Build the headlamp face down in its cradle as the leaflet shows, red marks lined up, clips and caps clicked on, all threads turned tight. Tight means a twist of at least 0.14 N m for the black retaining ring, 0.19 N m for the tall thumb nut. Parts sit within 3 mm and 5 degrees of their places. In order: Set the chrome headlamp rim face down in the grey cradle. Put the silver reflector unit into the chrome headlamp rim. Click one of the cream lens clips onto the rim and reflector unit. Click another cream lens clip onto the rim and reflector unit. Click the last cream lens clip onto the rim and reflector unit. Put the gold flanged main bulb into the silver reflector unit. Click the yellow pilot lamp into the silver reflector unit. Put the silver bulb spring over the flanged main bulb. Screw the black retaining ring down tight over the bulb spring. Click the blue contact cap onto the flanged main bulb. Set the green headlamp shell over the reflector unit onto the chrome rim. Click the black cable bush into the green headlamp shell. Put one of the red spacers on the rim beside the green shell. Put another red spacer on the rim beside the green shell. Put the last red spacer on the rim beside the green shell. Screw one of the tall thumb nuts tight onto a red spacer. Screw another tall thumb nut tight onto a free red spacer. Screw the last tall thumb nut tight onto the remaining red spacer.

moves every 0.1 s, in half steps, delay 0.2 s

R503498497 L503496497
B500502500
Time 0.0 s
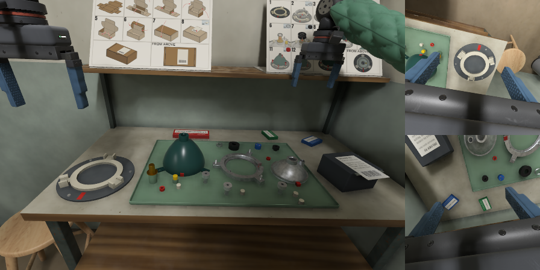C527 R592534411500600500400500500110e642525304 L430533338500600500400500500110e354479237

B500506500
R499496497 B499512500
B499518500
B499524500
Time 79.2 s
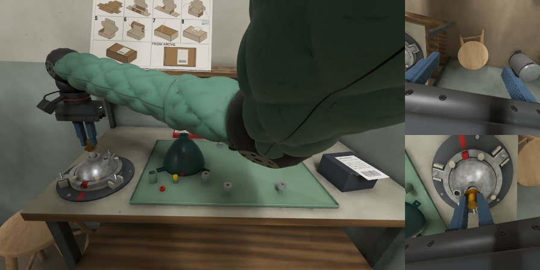C527 R419576375500600499400500500016e525524306 L336533333500600500400500501110e259480233

R501520496
R501520496
hold
R503502499
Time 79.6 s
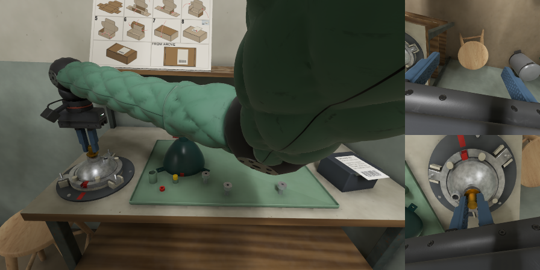C527 R419581375500600499400500500016e524526305 L336533333500600500400500501110e259480233

hold
hold
R503502499500500500510
R503502497500500500509
hold
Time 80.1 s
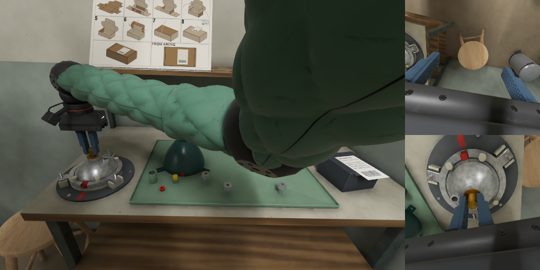C527 R419582375500600499400500500016e524526304 L336533333500600500400500501110e259480233

hold
R501494498
hold
hold
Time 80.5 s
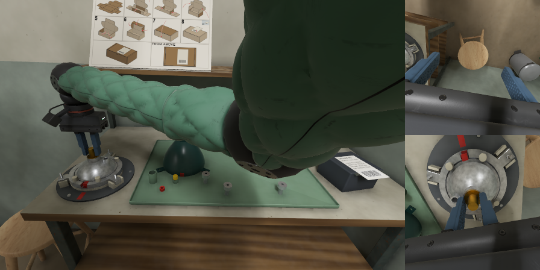C527 R419583375501600499400501500025e524526304 L336533334500600500400500501110e259480233

hold
hold
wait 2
R503472499499500502500e493486515
R507448498
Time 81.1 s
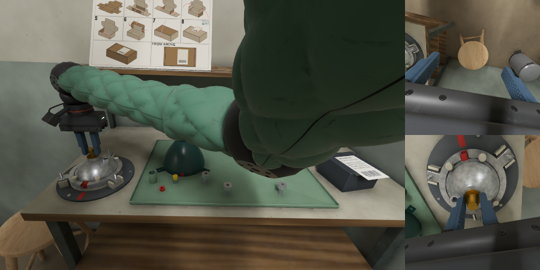C527 R419583375501600499400501500025e524526304 L336533333500600500400500501110e259480233

R537440495
R573456490500502500500
R602486489500504500500
R616518485500506500500e584502468
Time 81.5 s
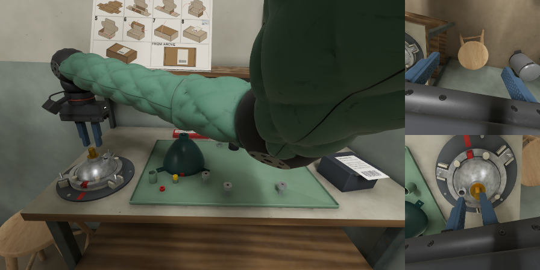C527 R424574374500600499400500500025e528524306 L336533333500600500400500501110e259479233

R621534484500506500500e586504462
R624534487500504500500e584502460
R624536485500504500500e584500455
R623536485500506500500e580496454
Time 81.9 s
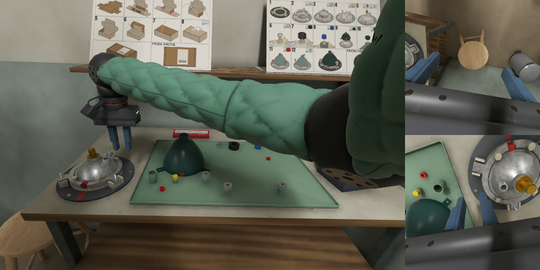C527 R447577372500600499400500504025e547524299 L336533333500600500400500501110e259480233

R623534485500506500500e575494455
R612534486500504500500e564492458
R587536490
R552538494500502500500
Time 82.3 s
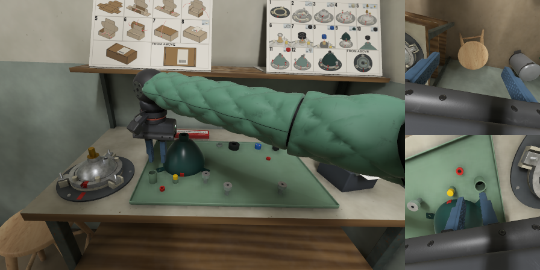C527 R473585370500600500400500507025e567524288 L336533333500600500400500501110e259479233

R524524497
hold
R501498498
hold
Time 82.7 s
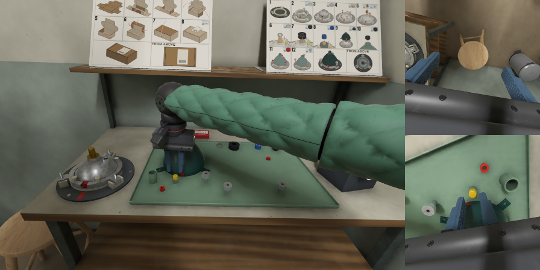C527 R483592369500600499400500508025e574523282 L336533333500600500400500501110e259479233

R501500496
R501510496
R501524496503500499500
R501530498
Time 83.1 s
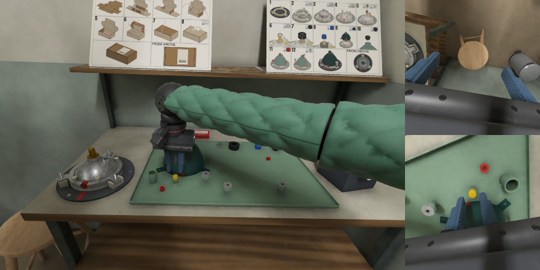C527 R483592369500600500400500508025e574523282 L336533333500600500400500501110e259479233

R501528498
R503514499
hold
hold
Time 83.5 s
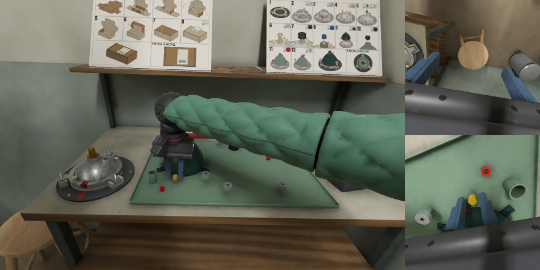C527 R482598369500600500400500508025e572525281 L336533333500600500400500501110e259479233

R501498498499500502475
hold
hold
hold
hold
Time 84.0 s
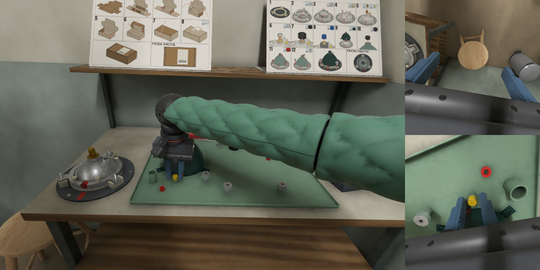C527 R482599369500600500400500508022e572526281 L336533333500600500400500501110e259479233

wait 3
R503476499
R499452497501502498500
R479432501501512498500
R453430504500526500500
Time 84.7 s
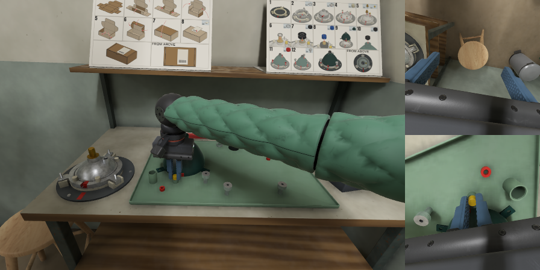C527 R482597369500600500400500508013e573525281 L336533333500600500400500501110e259479233

R422446508500542500500e435516538
R400466510500554500500e410528538
R389478511500560500500e393536533
R389478513500562500500e386536528
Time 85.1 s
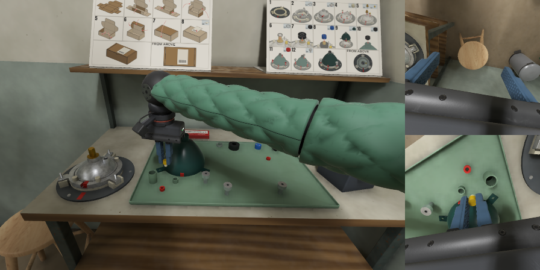C527 R473584370500600500403500526013e567526285 L336533333500600500400500501110e259479233

R393480512502560501500e386530527
R391478511502562501500e381526525
R398478511502560501500e382520521
R400484510500556500500e383518517
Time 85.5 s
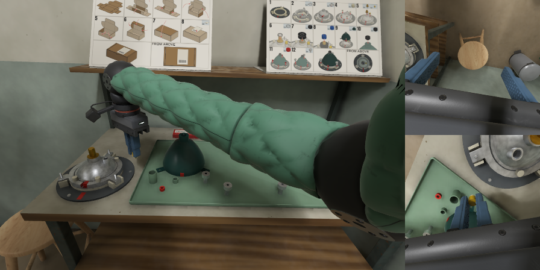C527 R449580373500600500424500565013e545533291 L336533333500600500400500501110e259480233

R433504506502538501500e415512510
R463522503502522501500
R489520501
hold
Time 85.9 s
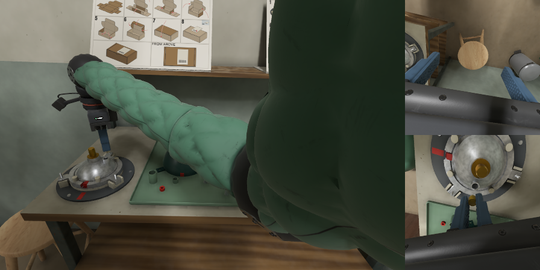C527 R429578375501600500454500589013e525537292 L336533333500600500400500501110e259480233

R503498497
hold
hold
R501506498
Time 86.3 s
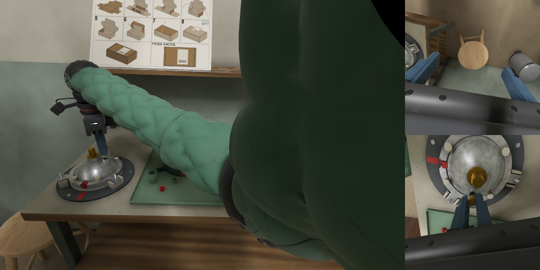C527 R428581375500600500457500590013e523538292 L336533333500600500400500501110e259480233

R503518499497500501500
R503522499
R503518499
R503510497
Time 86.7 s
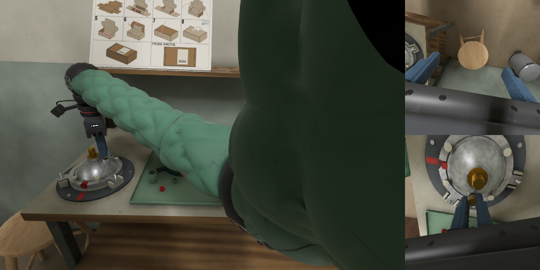C527 R427584375500600500457500590013e522539291 L336533333500600500400500501110e259480233

hold
hold
R503508499
R503516499
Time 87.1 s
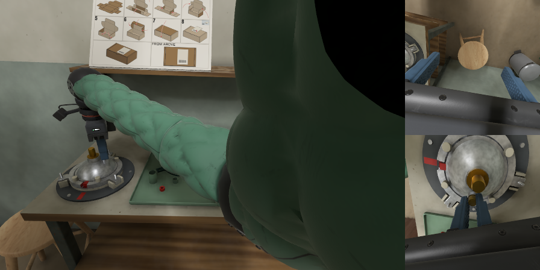C527 R427586375500600500457500590013e522539291 L336533333500600500400500501110e259480233

R503522497
R503526497
R503528497
R503524497
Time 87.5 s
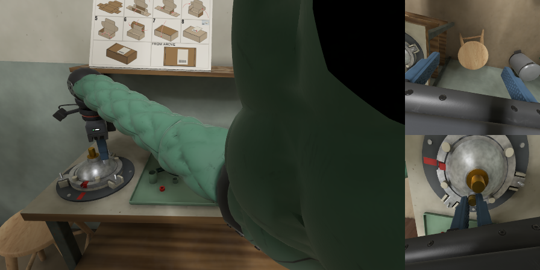C527 R427586375500600500457500590013e522539291 L336533333500600500400500501110e259480233

R503518497
R503512497
R503510497
hold
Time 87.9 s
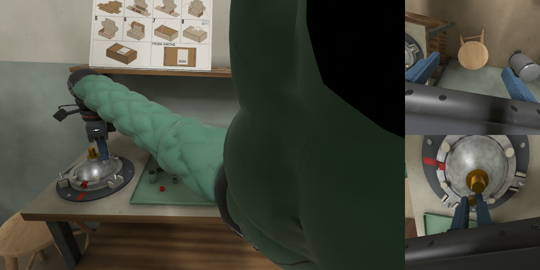C527 R427586375500600499457500590013e521539291 L336533333500600500400500501110e260480234

hold
R503504497502500501510
R503498497500500500509
hold
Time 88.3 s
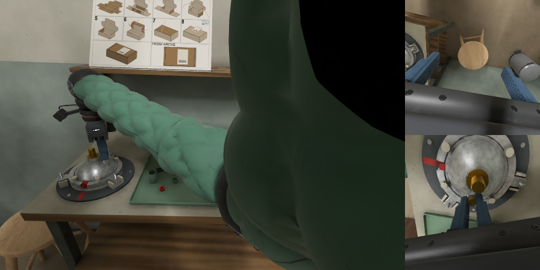C527 R427586375500600500457500590013e521539291 L336533333500600500400500501110e259480233

hold
hold
hold
hold
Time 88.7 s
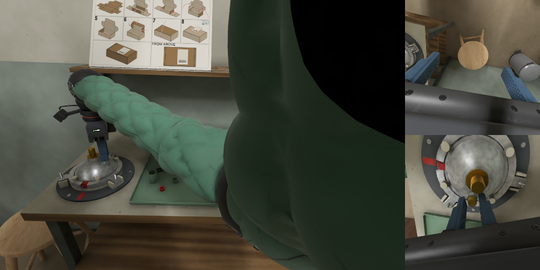C527 R428586375500600499457501590022e522539290 L336533334500600500400500501110e259480233

hold
hold
hold
R503480499502502501500e496492513
R506462500504500501500e503488516
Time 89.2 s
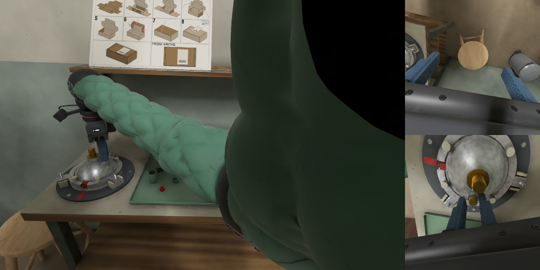C527 R428586375500600499457501590022e522539290 L336533333500600500400500501110e259480233

R528442511506492500500e520478521
R553432525511484497500
R583446543516476495500
R604470555521468494517
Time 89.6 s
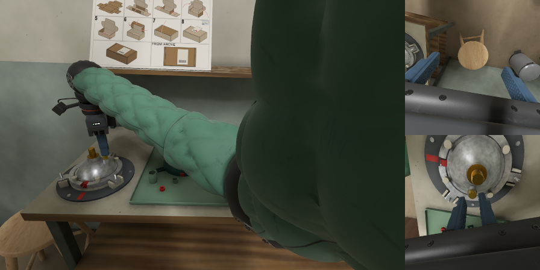C527 R430580376500600502455498589022e525538292 L336533333500600500400500501110e259480233

R615482560523466493500e586460513
R613482561524466491500e585456510
R611482559523466488500e580458507
R611484559525466489500e577458502
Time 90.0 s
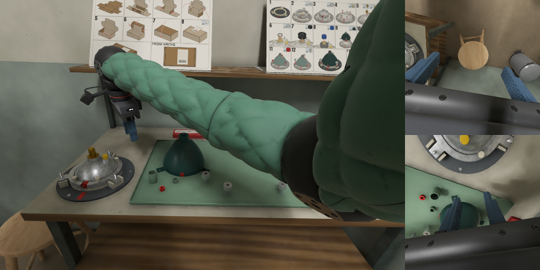C527 R449572387502599516437488577039e543530295 L336533333500600500400500501110e259480233

R613482559525466489500e577458495
R611482559525468487500e569460493
R615482560526468485500e568460492
R615484560526468485500e564460491
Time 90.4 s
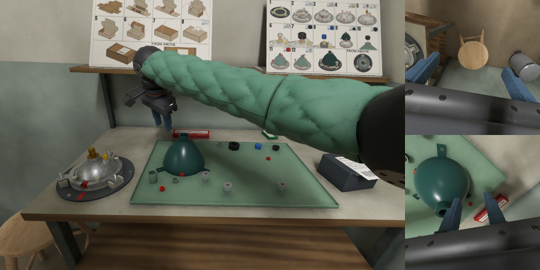C527 R472569401503594534419483557039e562521294 L336533333500600500400500501110e259479233

R615482562524468485500e558460489
R611484559524470483500e552464489
R609490558523470482500e545466491
R604502555518472485500e533470494
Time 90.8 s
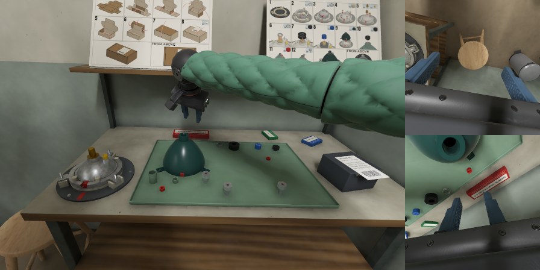C527 R496566414503586551407484533039e578512290 L336533333500600500400500501110e259479233

R587528545506478487500e510478507
R564556531492484491500
R536572518481490494500
R517574507475496498500
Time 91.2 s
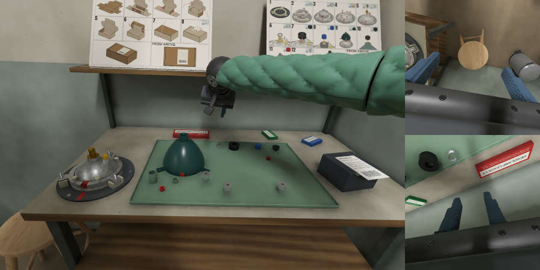C527 R517567426502579561401492512039e587506288 L336533333500600500400500501110e259479233

R504578499473498500500
R503576497475500500500
R501564498477500501500
R501556496479500500500e443508539
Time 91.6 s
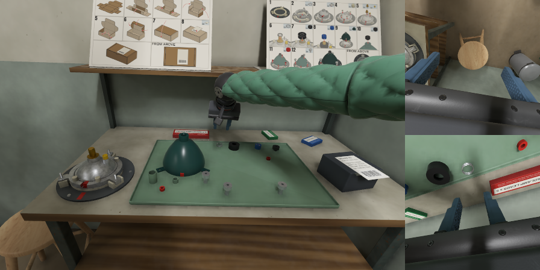C527 R522584429501588547400497508039e580507293 L336533334500600500400500501110e259479233

R501530496487500500500
hold
hold
hold
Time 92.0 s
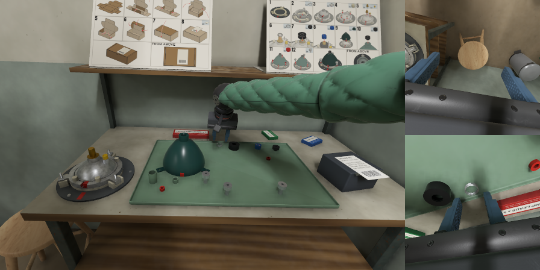C527 R522596429501594535400498508039e572508299 L336533333500600500400500501110e259479233

R503508499485500500500
R502520501471500499500
R497526503469500498500
R500528500477500499500
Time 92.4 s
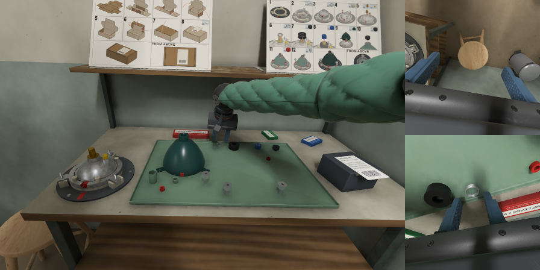C527 R522597429501595531400498508039e571508300 L336533333500600500400500501110e259479233

R501516496487500500500
R504502495496500501461
hold
hold
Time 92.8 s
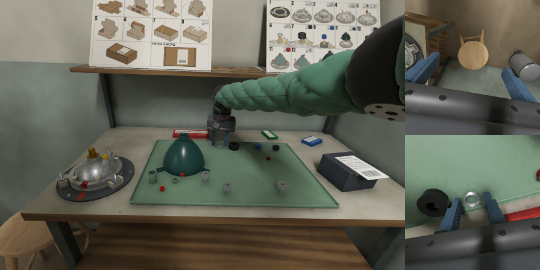C527 R522602430501599514400500508039e560507307 L336533334500600500400500501110e259479233

hold
R500498500
hold
hold
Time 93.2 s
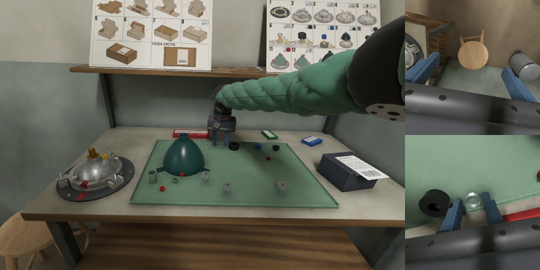C527 R522602429501599514400500508026e560507307 L336533333500600500400500501110e259479233

hold
hold
R503476497523502499500
R502448494542502499500
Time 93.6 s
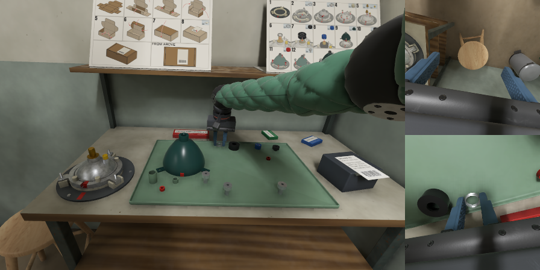C527 R522602430501599514400500508026e560507307 L336533333500600500400500501110e259479233

R494412487544500501500
R474392481533498502500e558482470
R441408468e526484491
R408440454503498499500e494498506
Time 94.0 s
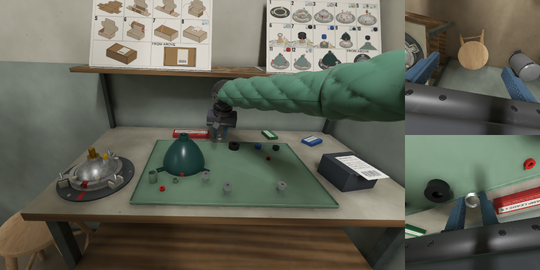C527 R520589428501592538400498509026e574508298 L336533333500600500400500501110e259479233

R386468444494496498500e469512517
R382480441490496499500e458516520
R383488439487498500500e450518524
R386488436489498501500e448518525
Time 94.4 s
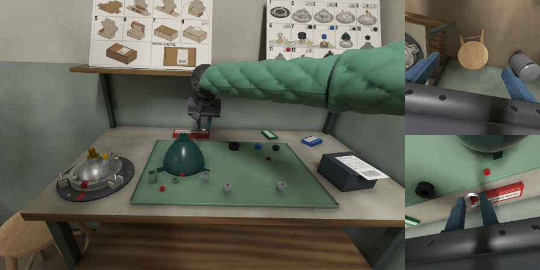C527 R501578418501592540400499506026e578506296 L336533333500600500400500501110e259479233

R390488437489496501500e443518526
R387486439489496501500e436518528
R383486439487498500500e429520530
R383488439488498498500e425520531
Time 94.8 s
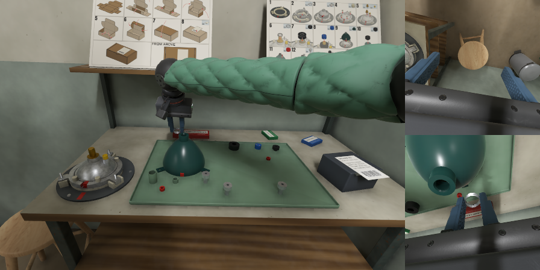C527 R477576405501595533400499505026e569509300 L336533333500600500400500501110e259479233

R385488440490496499500e424518528
R383486439489496501500e420518527
R385486438489498501500e417518524
R385488438489498501500e412516524
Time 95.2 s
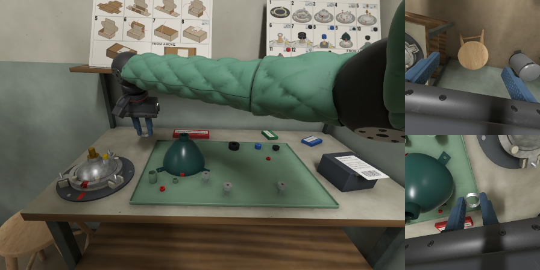C527 R452574393501597525400500502026e556513305 L336533333500600500400500501110e259479233

R389488439489498501500
R392490442489496501500
R421508458491498501500
R454524475
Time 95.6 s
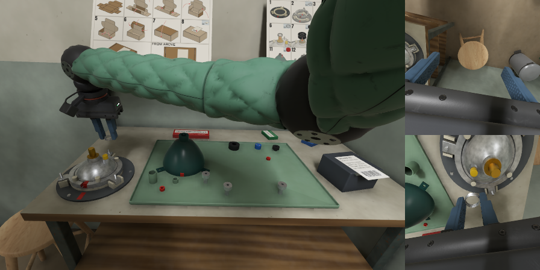C527 R428572380500598517400500501026e541517308 L336533333500600500400500501110e259479233

R485522489
hold
hold
hold
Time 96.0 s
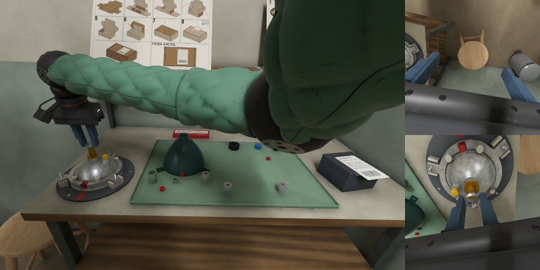C527 R419576376500599514400500500026e531520308 L336533333500600500400500501110e259480233

R502502494498498499500
R502508494
R502514494
R501518496
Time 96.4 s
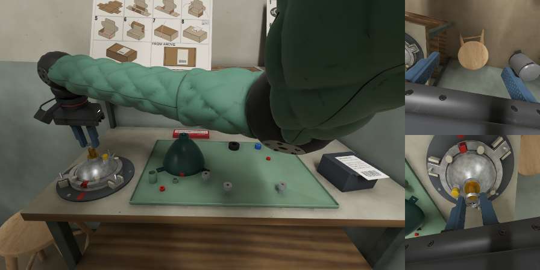C527 R419576375500599513400500500026e531520308 L336533333500600500400500501110e259480233

R503520499
R503520499
R503520499e486500504
R501518496
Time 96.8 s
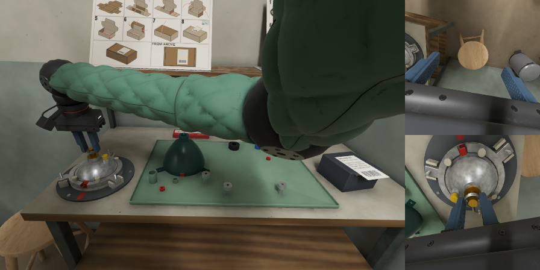C527 R419581375500599513400500500026e530522307 L336533333500600500400500501110e259480233

R503508499
hold
hold
R503502497500500500510
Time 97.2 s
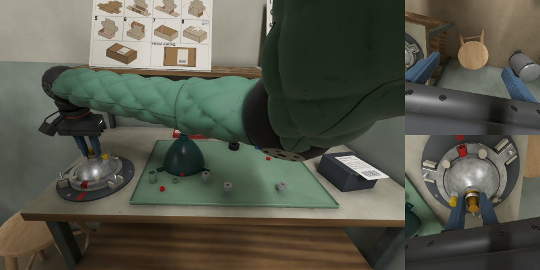C527 R419584375500599514400500499026e530522307 L336533333500600500400500501110e259480233

R503502497500500500508
hold
hold
hold
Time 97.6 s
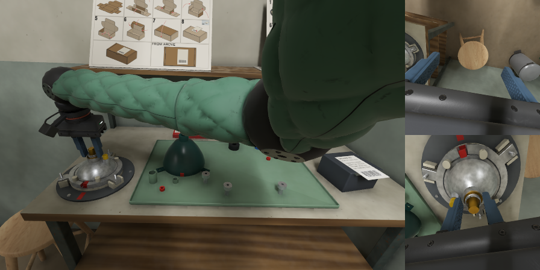C527 R419584375500599513400500499035e530522307 L336533333500600500400500501110e259480233

hold
R501496498
hold
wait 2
R503480499
